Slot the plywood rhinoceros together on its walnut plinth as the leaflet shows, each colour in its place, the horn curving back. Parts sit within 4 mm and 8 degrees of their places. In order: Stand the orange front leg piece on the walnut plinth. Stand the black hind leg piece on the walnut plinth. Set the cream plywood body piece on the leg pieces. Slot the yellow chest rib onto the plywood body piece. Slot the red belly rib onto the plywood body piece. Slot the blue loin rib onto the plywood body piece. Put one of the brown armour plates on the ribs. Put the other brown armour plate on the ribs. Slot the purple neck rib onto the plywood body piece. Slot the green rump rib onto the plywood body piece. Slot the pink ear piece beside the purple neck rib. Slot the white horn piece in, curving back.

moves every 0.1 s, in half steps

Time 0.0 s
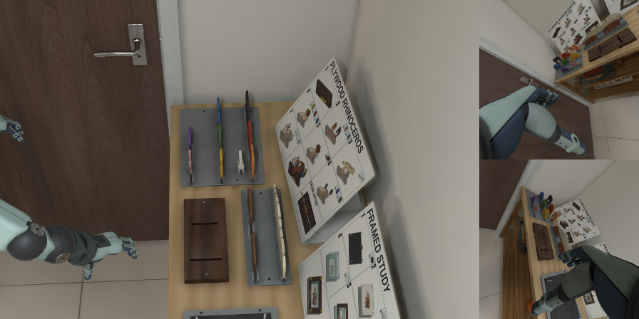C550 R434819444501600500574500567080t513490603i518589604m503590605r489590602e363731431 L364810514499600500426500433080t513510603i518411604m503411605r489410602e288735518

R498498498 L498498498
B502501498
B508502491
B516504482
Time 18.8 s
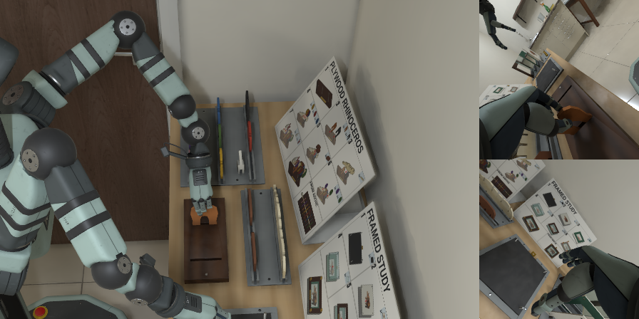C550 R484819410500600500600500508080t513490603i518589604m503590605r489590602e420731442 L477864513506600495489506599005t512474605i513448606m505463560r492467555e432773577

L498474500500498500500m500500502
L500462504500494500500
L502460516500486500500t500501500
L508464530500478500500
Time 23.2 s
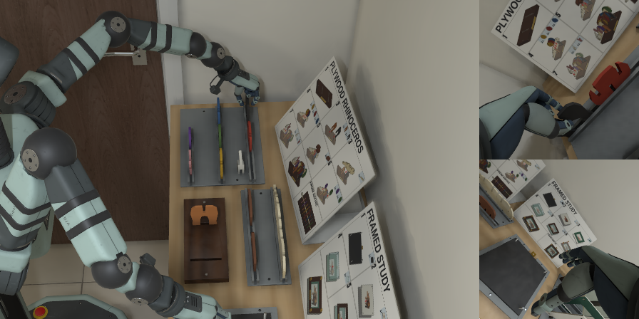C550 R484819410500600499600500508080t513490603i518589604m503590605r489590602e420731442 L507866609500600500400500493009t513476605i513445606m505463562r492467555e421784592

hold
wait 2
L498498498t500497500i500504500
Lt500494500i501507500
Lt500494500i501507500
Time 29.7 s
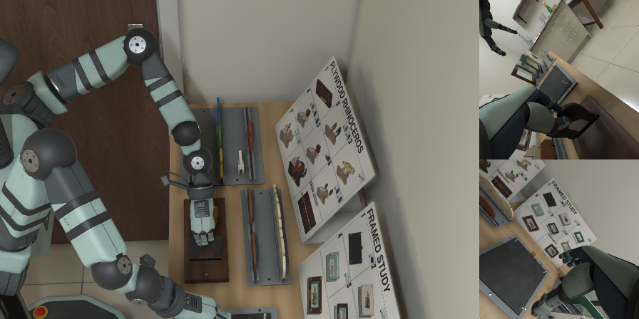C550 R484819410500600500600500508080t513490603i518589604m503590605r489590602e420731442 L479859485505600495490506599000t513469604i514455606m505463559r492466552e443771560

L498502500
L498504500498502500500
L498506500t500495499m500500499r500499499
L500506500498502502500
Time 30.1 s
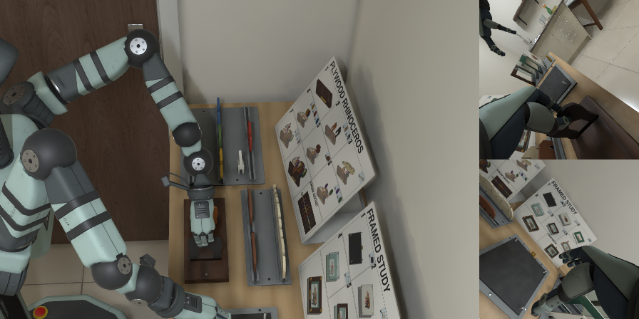C550 R484819410500600500600500508080t513490603i518589604m503590605r489590602e420731442 L479861485504600494491507599000t513469604i514455606m505463558r492465551e443772560

L500504500
hold
hold
hold
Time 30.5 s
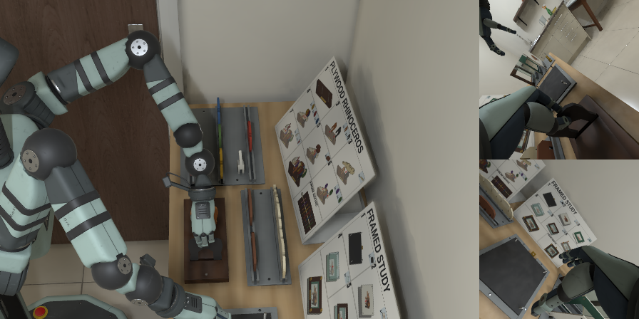C550 R484819410500600500600500508080t513490603i518589604m503590605r489590602e420731442 L479861485503600493491507599000t512469605i514455606m506463558r492465551e443773560

hold
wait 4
L498498500500498500500
hold
L496498500502498498500
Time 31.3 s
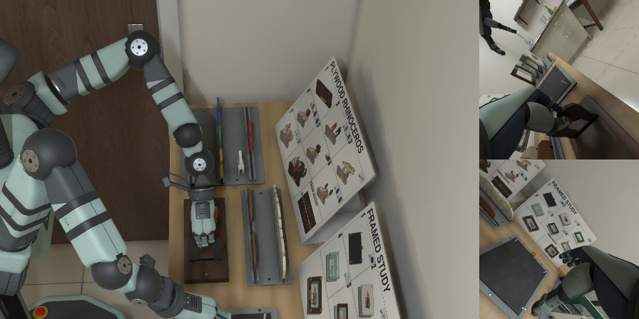C550 R484819410500600500600500508080t513490603i518589604m503590605r489590602e420731442 L479861485503600493490507599000t512469605i514455606m506463558r492465551e443773560

L496498500502498498500
hold
hold
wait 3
L500500500
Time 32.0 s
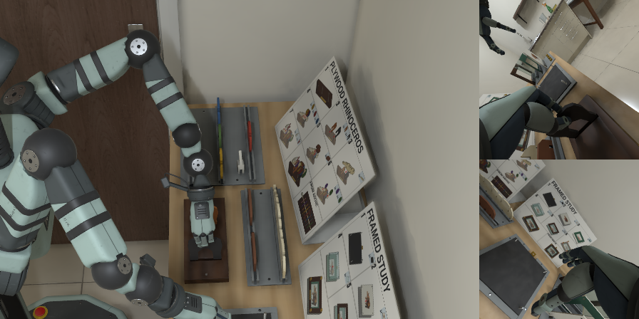C550 R484819410500600500600500508080t513490603i518589604m503590605r489590602e420731442 L479861485504600494490506599000t512469605i514455606m506463558r492465551e443773560

L500500500502498502500
L500502500
L498502500500500500500
L498504500
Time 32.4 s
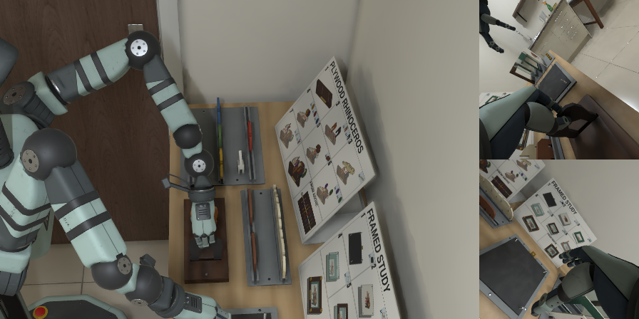C550 R484819410500600500600500508080t513490603i518589604m503590605r489590602e420731442 L479862485503600495489505599000t512469605i514455606m506463558r492465551e443773559

L498506500
L498510500
L498514500
L498514502
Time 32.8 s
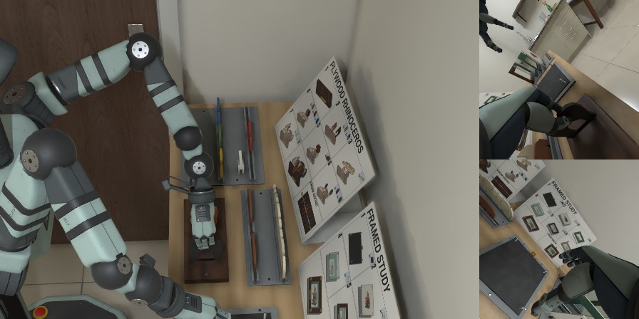C550 R484819410500600500600500508080t513490603i518589604m503590605r489590602e420731442 L479864485503600495489505599000t513469605i514455606m506463558r492465551e444774559

L498510500
L498502500
hold
hold
hold
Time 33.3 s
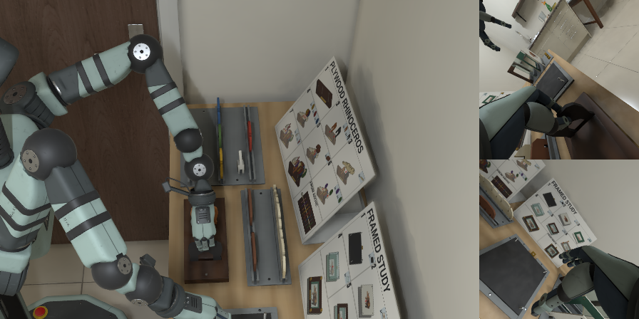C550 R484819410500600500600500508080t513490603i518589604m503590605r489590602e420731442 L479865485503600495489505599000t512469605i514455606m506463558r492465551e444775559

hold
Lt500497499i500503499
L498496500t499500500i500501500
Lt500501500i500499500
hold
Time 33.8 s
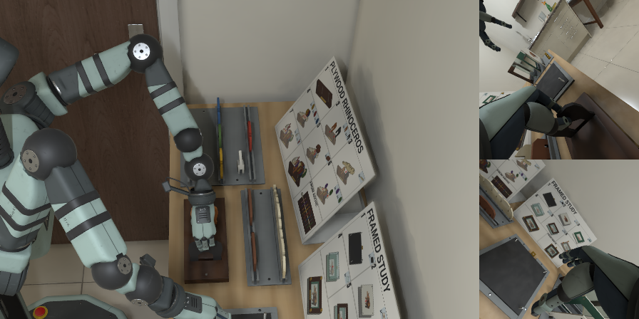C550 R484819410500600500600500508080t513490603i518589604m503590605r489590602e420731442 L479865485503600495489505599000t512470605i513454606m506463558r492465551e444775559

Lt501501500i500499500
Lt500501500
Lt500504499i499492499
Lt500505499i498488498m500500502r500501502
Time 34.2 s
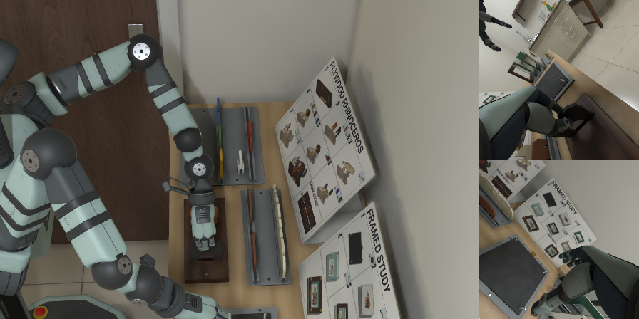C550 R484819410500600500600500508080t513490603i518589604m503590605r489590602e420731442 L479865485503600495489505599002t512473605i514454606m506463558r492465551e444775559

Lt500504499i499491498m500500503r500501503
Lt501499500i500498500m500500502r500501503
Lt500501500i500499501m500500502r500500503
Li500499501m500500502
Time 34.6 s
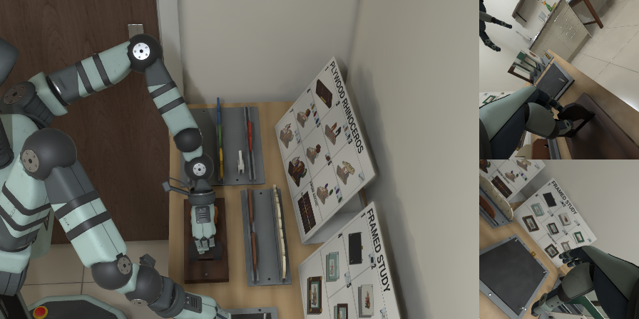C550 R484819410500600500600500508080t513490603i518589604m503590605r489590602e420731442 L479865485503600495489505599008t513476604i513446605m506463560r492466554e444775559

L498494500t500501500r500500501
L498486500
L498474500500498500500
L498464500500494500500
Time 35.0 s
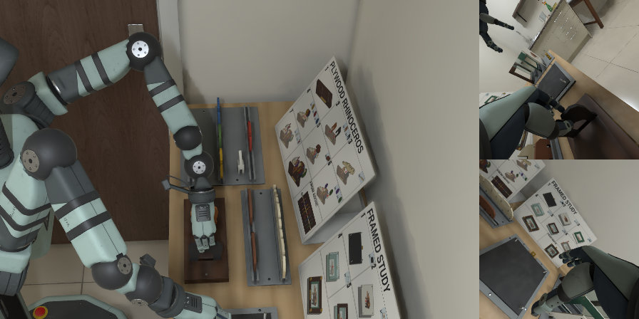C550 R485819410500600500600500508080t513490603i518589604m503590605r489590602e420731442 L479862485503600495489505599010t513477604i513445606m506463562r492466555e444773559

L502462502500486500500
L508464504500478500500
L518472508500472500500
L528482512502468502500
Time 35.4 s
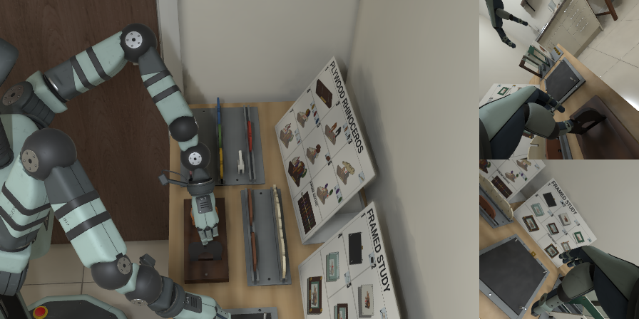C550 R484819410500600500600500508080t513490603i518589604m503590605r489590602e420731442 L481855486504600496474505596010t513477604i513445606m506463562r492466555e441768561

L534492514502464502500
L540498516500462500500
L542500516500464500500
L540498518500464502500
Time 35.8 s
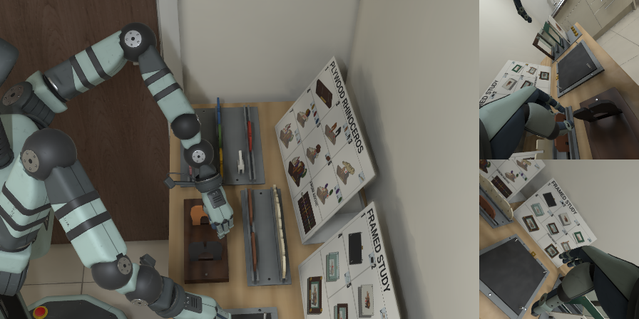C550 R484819410500600500600500508080t513490603i518589604m503590605r489590602e420731442 L490854489504600498449504586010t513477604i513445606m506463562r492466555e441768560

L540498516500464502500e506510494
L542500516500464500500
L542502518502464500500
L540502518502464502500
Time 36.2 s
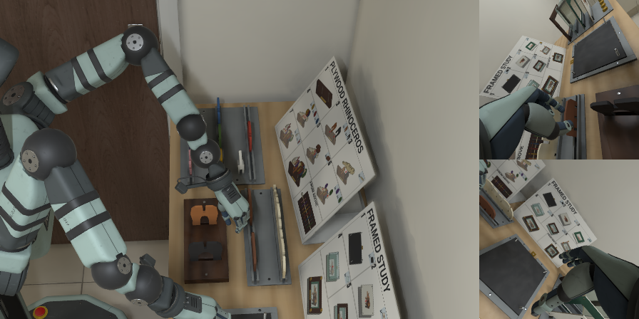C550 R484819410500600500600500508080t513490603i518589604m503590605r489590602e420731442 L499855493503600499428503569010t513477604i513445606m506463562r492466555e442769558

L540502516500464502500
L542500516500464500500
L542500516500464500500
L542502516500462500500
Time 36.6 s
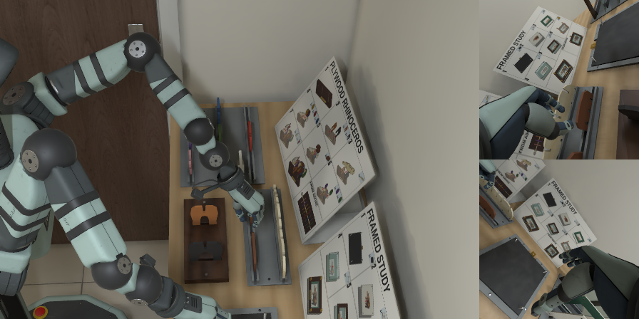C550 R484819410500600500600500508080t513490603i518589604m503590605r489590602e420731442 L508855497502600500412502548010t513477604i513445606m506463562r492466555e444770554

L540502518500464502500
L540502518500464502500
L540500516500464500500
L540502516500464500500
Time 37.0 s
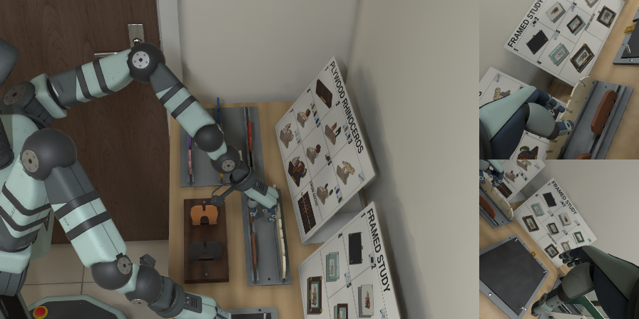C550 R484819410500600500600500508080t513490603i518589604m503590605r489590602e419731442 L518856501501600500402501522010t513477604i513445606m506463562r492466555e447773547

L540502518500464500500
L538504516500466500500
L530506514500474500500
L520508510500482500500
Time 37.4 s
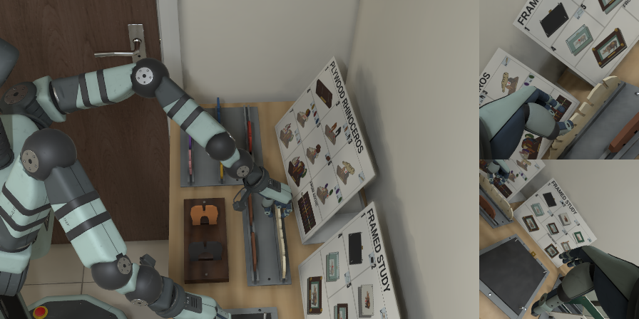C550 R485819410500600500600500508080t513490603i518589604m503590605r489590602e419731442 L526857504500600500400500498010t513477604i513445606m506463562r492466555e449777539

L510508506500488500500
L504506504
hold
hold
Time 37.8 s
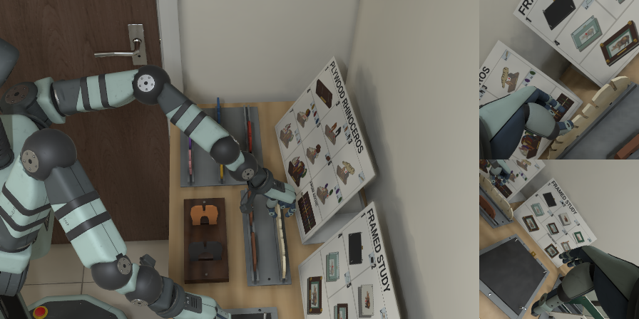C550 R484819410500600500600500508080t513490603i518589604m503590605r489590602e419731442 L528859505500600500400500493010t513477604i513445606m506463562r492466555e450779537

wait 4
L496502500
L496508500
L496518500
L496524500
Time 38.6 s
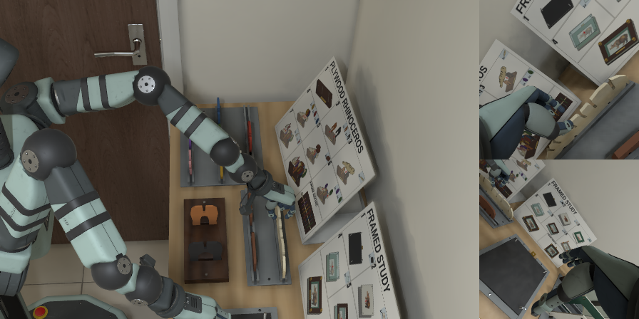C550 R484819410500600500600500508080t513490603i518589604m503590605r489590602e419731442 L528861505500600500400500493010t513477604i513445606m506463562r492466555e450780537

L496530502
L498534502
L498526500
L498516502
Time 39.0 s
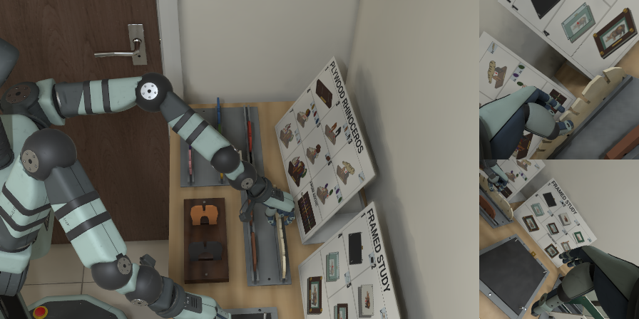C550 R485819410500600500600500508080t513490603i518589604m503590605r489590602e419731442 L528867505500600500400500493010t513477604i513445606m506463562r492466555e451784536

L498506502
hold
hold
Lt500499500i500502500
Lt500496500i500506500
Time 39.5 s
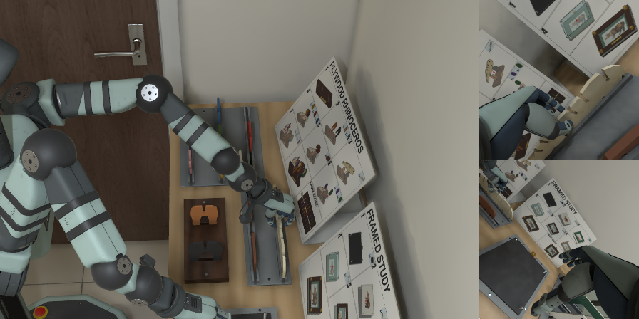C550 R484819410500600500600500508080t513490603i518589604m503590605r489590602e419731442 L528868505500600500400500493009t513476604i513445606m506463562r492466555e451785536

Lt500496500
Lt500496500i501506500
Lt500496500i501506500
Li501506499
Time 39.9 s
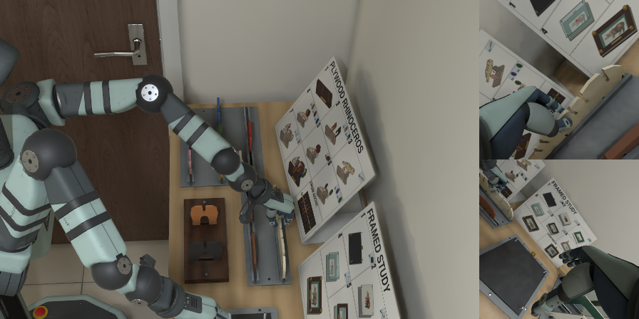C550 R484819410500600500600500508080t513490603i518589604m503590605r489590602e419731442 L528868505500600500400500493001t513472604i514452606m506463562r492466555e451785536

Lt500496500i501506499
Lt500501500i500502500
Lt500496499i500505499m500500499r500500499
Lm500500498r500500498
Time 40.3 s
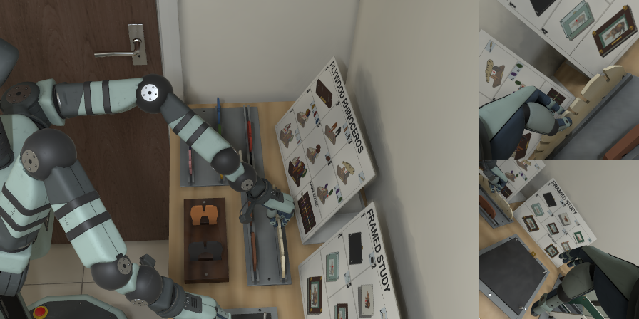C550 R484819410500600500600500508080t513490603i518589604m503590605r489590602e419731442 L528868505500600500400500493000t513471605i514455606m506463562r492466555e451785536

Lt500494499i501506498m500500497r500500497
hold
Lm500500498r500500498
L496494500m500500498r500499498
L496486500
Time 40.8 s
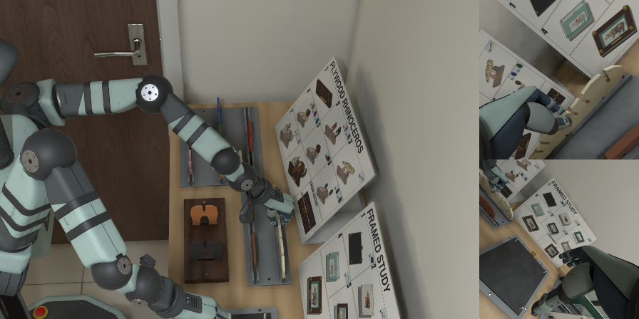C550 R484819410500600500600500508080t513490603i518589604m503590605r489590602e419731442 L527868505500600500400500493000t512470605i514455606m506463558r492466552e451785536

L496472502e500492506
L494460502
L482450500
L466444498
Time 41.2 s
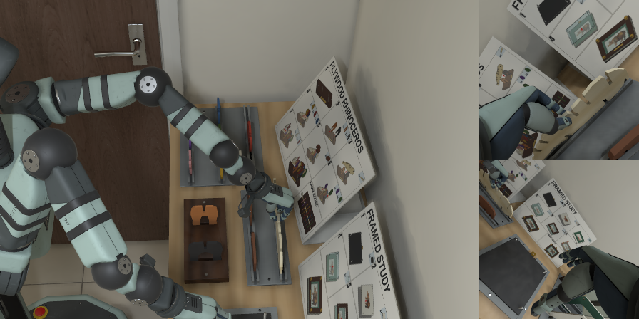C550 R485819410500600500600500508080t513490603i518589604m503590605r489590602e420731442 L526861505500600500400500493000t512470605i514455606m506463557r492465551e450780538

L446440498
L426442498
L412448498502498498500
L402456498
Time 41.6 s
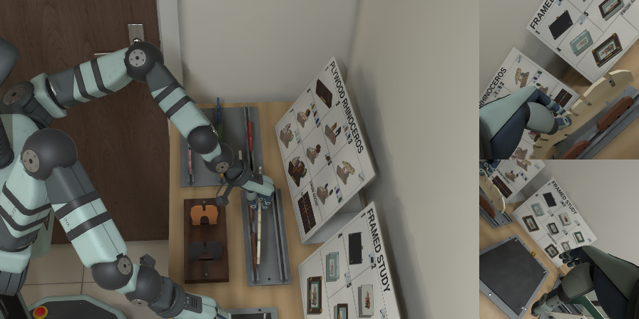C550 R484819410500600500600500508080t513490603i518589604m503590605r489590602e420731442 L512849504501600501400501492000t512470605i514455606m506463557r492465551e445767546

L398464498e474460528
L396470498502498500500e476464522
L400478496
L408484496502500500500t502495498
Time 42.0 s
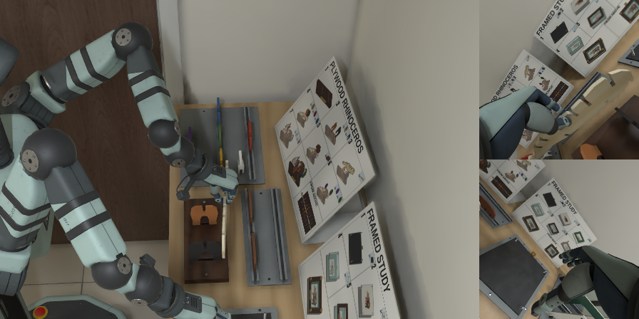C550 R484819410500600500600500508080t513490603i518589604m503590605r489590602e420731442 L491842503503600501400503492000t512470605i514455606m506463557r492465551e440758550

L430496498
L452504498500500500500
L474508498
L490508500
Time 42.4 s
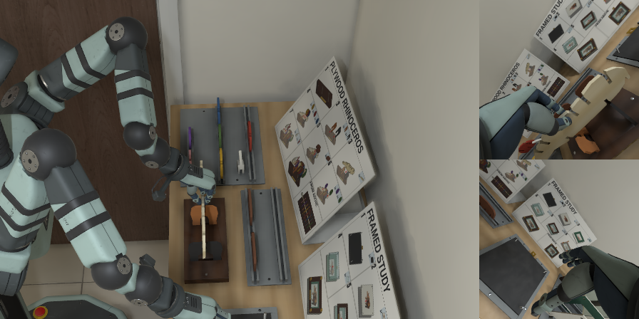C550 R484819410500600500600500508080t513490603i518589604m503590605r489590602e420731442 L480842502503600502400503492000t513470604i514455606m506463557r492465551e438755549

hold
hold
hold
hold
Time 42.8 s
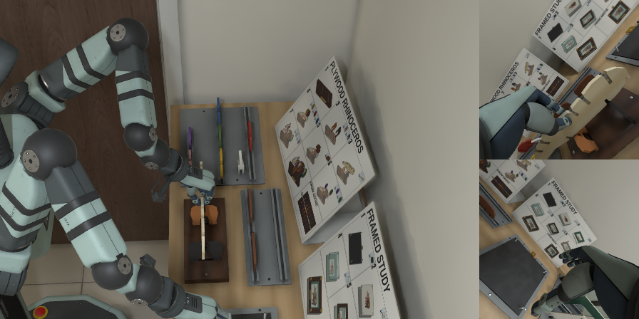C550 R484819410500600500600500508080t513490603i518589604m503590605r489590602e420731442 L480843503503600502400503492000t513470604i514455606m506463557r492465551e438756549

hold
hold
L498500500498500498500
L498500502
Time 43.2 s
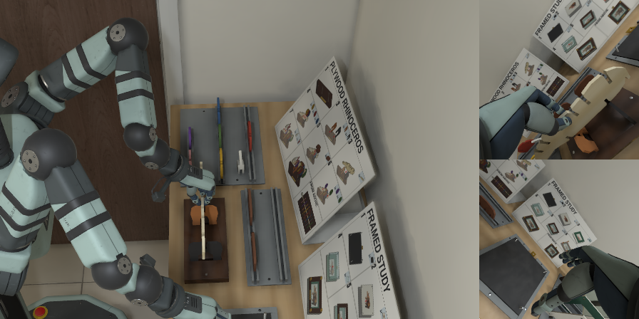C550 R484819410500600500600500508080t513490603i518589604m503590605r489590602e420731442 L480843503503600501400503492000t513470604i514455606m506463557r492465551e438756549

L498502504496500496500
L498502504494500494500
L498502502494500496500
L498500502494500498500
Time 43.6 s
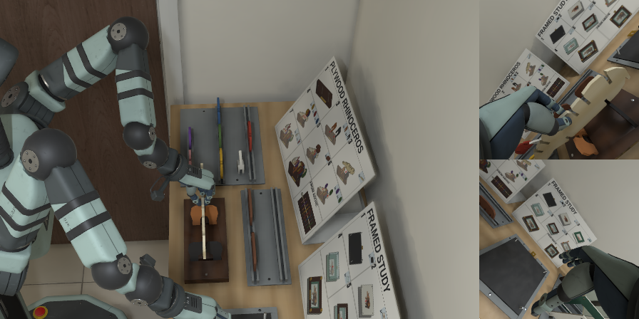C550 R484819410500600500600500508080t513490603i518589604m503590605r489590602e420731442 L480844503506600498401506492000t513470604i514455606m506463557r492465551e438757551

hold
hold
hold
hold
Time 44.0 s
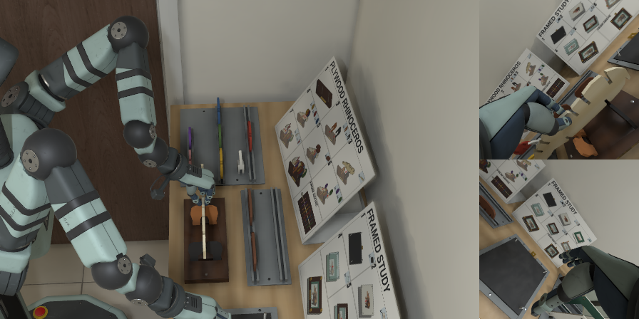C550 R484819410500600500600500508080t513490603i518589604m503590605r489590602e420731442 L480844503507600496401506492000t513470604i514455606m506463557r492465551e438757552

hold
hold
L498500500
L498502500
